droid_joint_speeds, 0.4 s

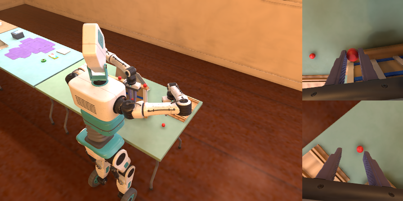R joints 105 61 -118 109 92 -74 0, 426 -311 176, 0 0 -100, -72 70 0, 53. L joints 101 7 -92 109 100 -86 109, 316 -40 260, 0 0 -100, -14 99 0, 28. Torso joints 395. Base. Camera -609 -839 1334, 62 42 -66, 57 -82 1

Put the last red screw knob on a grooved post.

[-0.28, -0.29, -0.17, -0.07, -0.22, 0.39, -1.46, 0.59, 0.19, 0.67, 0.09, 0.28, 0.22, -0.16, 0.50, 1.00, -0.007, 0.000, 0.000, 0.000]
